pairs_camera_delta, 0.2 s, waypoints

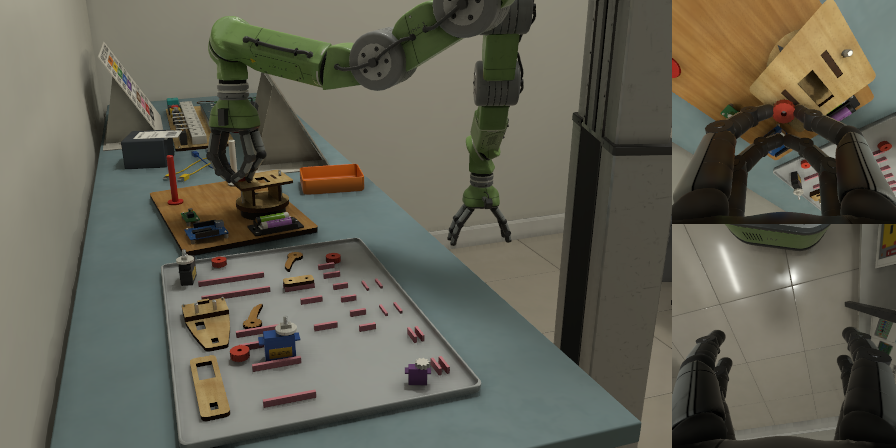R 386 35 1858, 3 93 36, -100 5 -5, 126, tips 18 -74 147, 18 74 147, -18 74 147, -18 -74 147. L -194 -94 1346, 0 96 27, 93 10 -35, 19, tips 19 17 146, 18 -18 147, -18 -6 143, -18 6 143. Base. Camera 1314, -3 -93 -36

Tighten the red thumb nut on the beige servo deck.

R: position x=+0 y=+0 z=+0 thumb thumb_x=+0 thumb_y=+0 thumb_z=+0 index index_x=+0 index_y=+0 index_z=+0 middle middle_x=+0 middle_y=+0 middle_z=+0 ring ring_x=+0 ring_y=+0 ring_z=+0 | L: position x=-8 y=-2 z=+5 rotation rx=+0.9 ry=+27.1 rz=+10.4 grip=-15 thumb thumb_x=+0 thumb_y=-11 thumb_z=-4 index index_x=+0 index_y=+17 index_z=-6 middle middle_x=+0 middle_y=+3 middle_z=-1 ring ring_x=+0 ring_y=-3 ring_z=-1 | base forward=+0 left=+0 turn_left=+0.0
